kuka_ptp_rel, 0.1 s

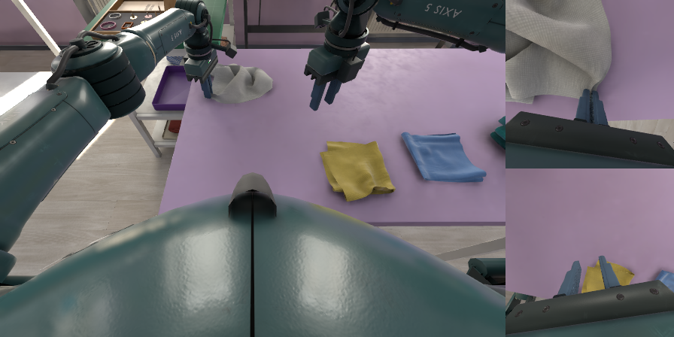R joints 95 37 -92 94 -86 91 27, 489 -161 933, 1 0 -100, 50 -87 0, 34. L joints 82 0 -84 17 -98 84 -89, 649 138 833, 1 0 -100, -96 28 -1, 3. Torso joints 337. Base. Head 0 57. Camera 98 0 1251, 54 0 -84, 0 -100 0

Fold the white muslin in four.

R: PTP_REL {A1 0.04, A2 -0.10, A3 0.00, A4 0.01, A5 0.00, A6 0.05, A7 0.11}
L: PTP_REL {A1 0.00, A2 0.07, A3 0.02, A4 0.01, A5 0.03, A6 0.01, A7 -0.06}
L: GRIP(0.0)
